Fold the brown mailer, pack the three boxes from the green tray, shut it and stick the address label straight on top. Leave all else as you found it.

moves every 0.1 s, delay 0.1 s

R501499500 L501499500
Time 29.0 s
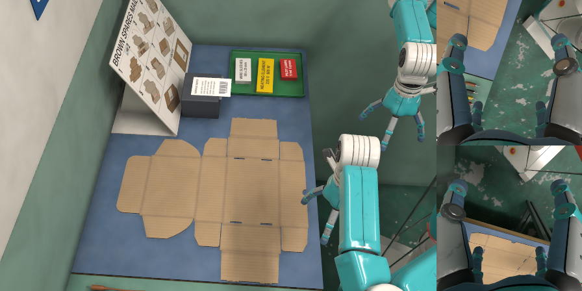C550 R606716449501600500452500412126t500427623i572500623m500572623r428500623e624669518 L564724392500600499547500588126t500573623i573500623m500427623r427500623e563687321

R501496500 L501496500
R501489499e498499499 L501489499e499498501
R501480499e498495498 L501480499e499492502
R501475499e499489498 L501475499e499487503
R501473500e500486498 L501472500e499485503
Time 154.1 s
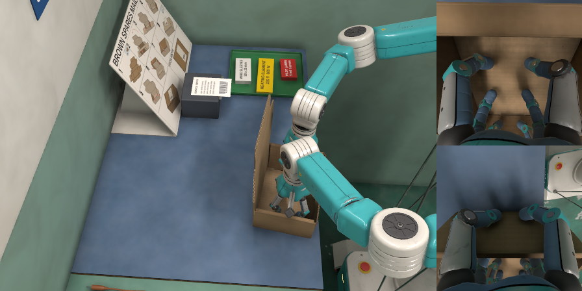C550 R554753450500600500551500414037t500477622i524500620m500528622r472500622e594702510 L545754419501600507415505447058t500536623i536500623m500464623r464500624e578685353

R501499503t500511496i492500498m500485495r515500495 Lt500502501
R501499503t500511495i492500497m500483494r517500494
R501499503t500512495i492500497m500482493r519500493
R501499503t500512494i492500496m500481492r519500492
Rt500512494i491500496m500482492r518500492 Li497500501
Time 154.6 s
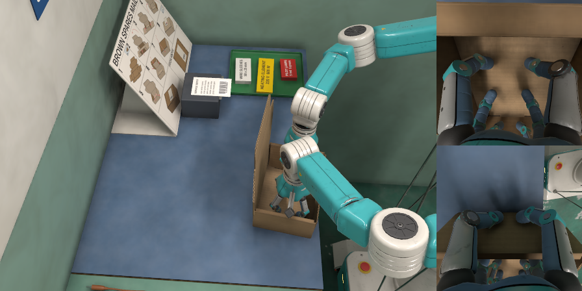C550 R554753451500600499551499414030t500481621i520500620m500524622r475500622e594702511 L545754419501600507415505447058t500536623i536500623m500464623r464500624e578685354

R501499502501500500500t500512494i491500496r517500492
Ri491500496m500485493
Rt500511494i491500496
Rt500509495m500489495r511499495
Rt500503499i498500499m500497499r504500499
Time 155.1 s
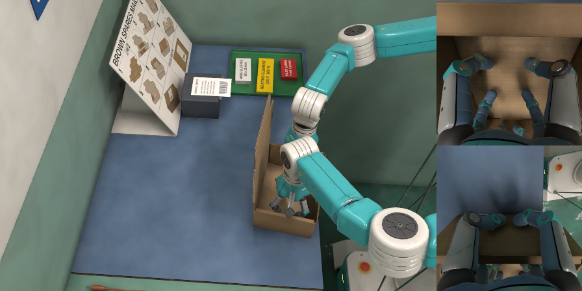C550 R554753451500600500551500414018t500485620i516500618m500517619r483500619e594703511 L545754419501600507415505447058t500536623i536500623m500464623r464500624e578685354

Rt500498501i502500501m500502501r498500501
Rt500497501i503500501m500504501r496500501
Rt500496500i504500500m500505500r495500500 Lt500502501
Rt500495500i505500500m500506500r494500500
Rt500486501i514500502m500513502r487500502
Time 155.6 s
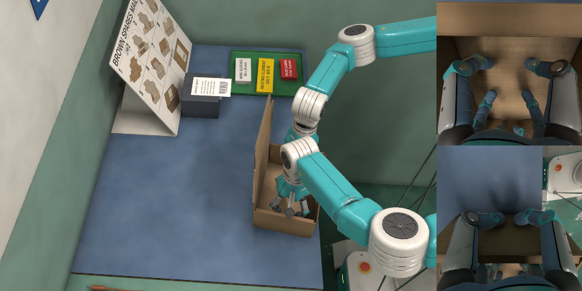C550 R554753451500600500551500414027t500481621i519500619m500521619r479500620e594702511 L545754419501600507415505447058t500536623i536500623m500464623r464500624e578685354

Rt500484502i515500504m500514503r486500503
Rt500486502i513500504m500512503r488500503
Ri509500502 Li496500501
Ri505500501m500504501r496500501
Rt500498500
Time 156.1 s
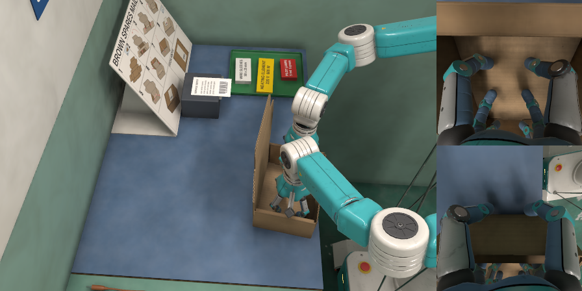C550 R554753451500600500551500414058t500464623i535500623m500535623r464500623e594702511 L545754419501600507415504447058t500536623i536500623m500464623r464500624e578685354

Rt500501500i500500501m500500501r501500500
R499503500t500504499i495500499m500494499r506500499 Lt500502501
R499507500t500501500i498500500m500498500r502500500
R500506500t500503500i495500499m500494499r505500499
Rt500511498i484500496m500484496r516500496
Rt500501500i499500500m500498500r502500500
